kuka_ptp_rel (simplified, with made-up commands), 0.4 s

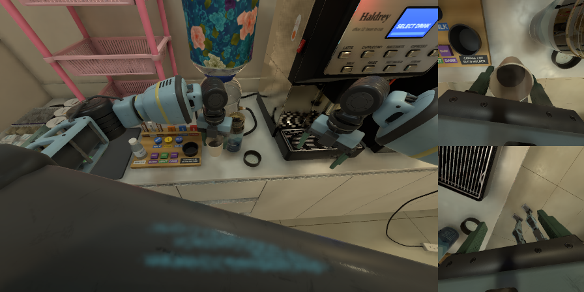R joints 89 43 -77 102 86 -98 92, 450 -216 161, 0 0 -100, -56 -83 0, 100. L joints 83 31 -78 99 79 -98 69, 444 129 122, 0 1 -100, 4 -100 -1, 65. Torso joints 520. Base. Head 15 49. Camera 83 20 541, 64 17 -75, 25 -97 0

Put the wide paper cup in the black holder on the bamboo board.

L: PTP_REL {A1 -0.37, A2 9.26, A3 0.90, A4 0.36, A5 0.75, A6 0.95, A7 -8.75}
L: GRIP(64.0)
